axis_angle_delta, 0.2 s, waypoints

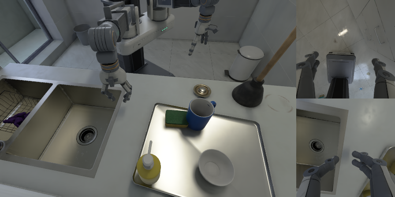R 498 -615 226, 5 -6 -100, 71 71 0, 31, tips 0 -25 146, 12 23 146, -12 23 146. L 537 -61 205, 0 0 -100, 0 -100 0, 126, tips 0 75 145, 12 -74 147, -12 -74 147. Camera 852 -793 679, -45 44 -78, 73 68 -4

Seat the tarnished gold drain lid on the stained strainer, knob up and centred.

right position: 3.6 5.0 0.4; rotation: 0.81 -0.57 0.14 0.3; gripper: 3.0; thumb: 0.0 0.1 0.0; index: 0.0 0.0 0.0; middle: 0.0 0.0 0.0
left position: 0.0 0.0 0.0
